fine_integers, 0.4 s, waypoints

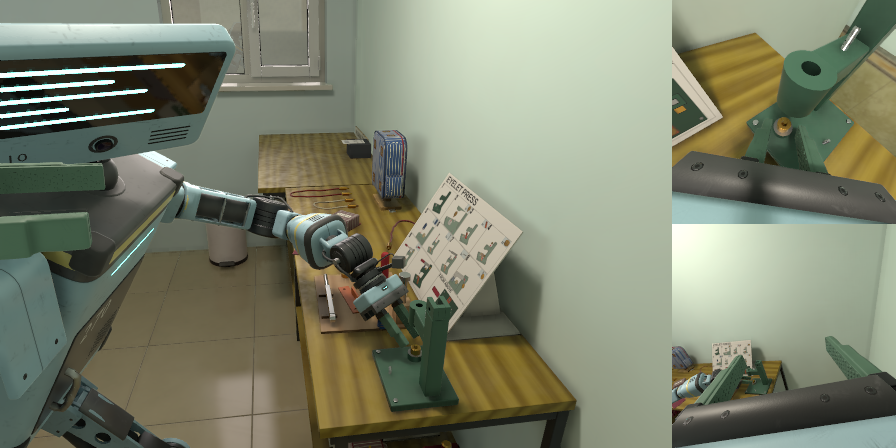R 333 -392 1317, 93 37 -7, 37 -93 2, 110. L 656 101 838, 56 -51 -65, -67 -74 0, 33. Base. Camera 512 -693 1431, -1 92 -40, 100 1 1
33263,-39247,131738,-20958,-4242,-19632,11000,65602,10144,83800,24354,-9352,11226,3305,0,0,0

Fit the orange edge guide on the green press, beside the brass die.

33238,-39233,131745,-20958,-4241,-19634,11000,55632,21982,85936,22982,-12098,9727,3305,-1,5,0
